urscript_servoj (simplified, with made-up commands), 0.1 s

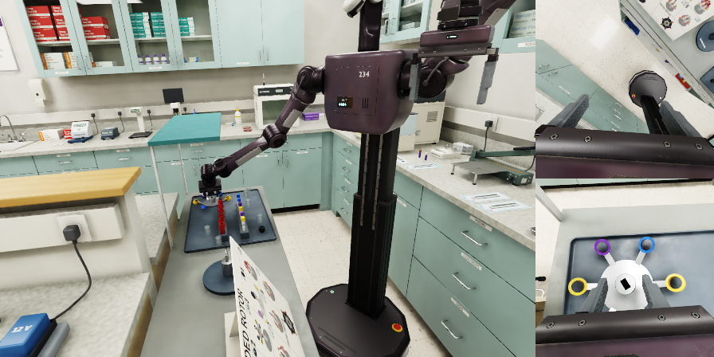R joints 10 33 14 43 15 -68 86, 314 -704 52, -32 -48 -82, -83 55 0, 52. L joints -7 144 20 100 -84 54 117, 422 352 608, 0 0 -100, 0 -100 0, 110. Torso joints 939. Base. Camera 1098 518 684, -66 -66 -36, -70 72 -5
right: servoj([0.1684, 0.5751, 0.2395, 0.7473, 0.2622, -1.1897, 1.5097])
right: rq_move(133)
left: servoj([-0.1282, 2.5212, 0.3453, 1.7391, -1.4641, 0.9413, 2.0353])
left: rq_move(0)
set_torso([0.939])
set_base([0.000, 0.000, 0.0000])

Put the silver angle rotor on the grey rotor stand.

right: servoj([0.2143, 0.5708, 0.2168, 0.6519, 0.2568, -1.1270, 1.5254])
left: servoj([-0.1264, 2.5205, 0.3451, 1.7407, -1.4649, 0.9412, 2.0354])
set_base([0.000, 0.000, -0.0001])
